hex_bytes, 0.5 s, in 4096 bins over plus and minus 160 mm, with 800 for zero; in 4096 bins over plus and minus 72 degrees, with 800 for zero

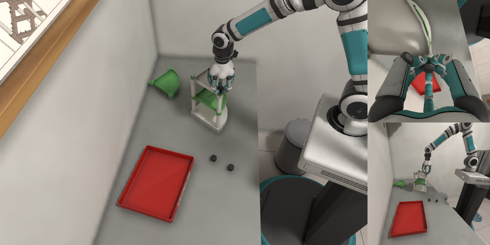R 116 816 868, 1 100 0, -6 0 -100, 24, tips 0 -20 146, 19 -6 146, 12 16 146, -12 16 146, -19 -7 146. Base. Camera 1110, -4 77 64, 100 5 0

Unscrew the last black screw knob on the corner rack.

8007FE7FF800801473F178007F38098197FD80D80C81780A7F081080D7EE7FF80C800800800
